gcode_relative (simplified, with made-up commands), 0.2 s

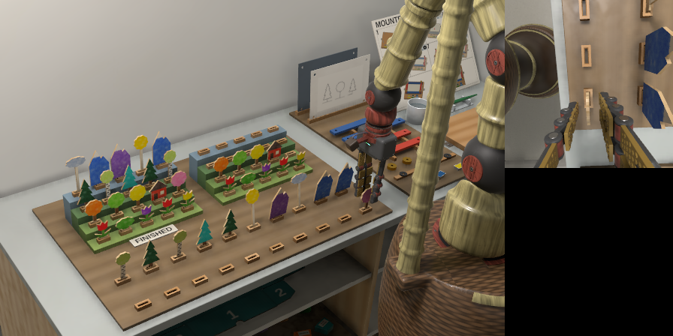R 383 82 71, -1 0 -100, 95 33 0, 30. Base. Camera -1031 849 1155, 80 -26 -55, -28 -96 4

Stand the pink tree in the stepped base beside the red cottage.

G91 G1 X-0.5 Y0.1 Z-1.4
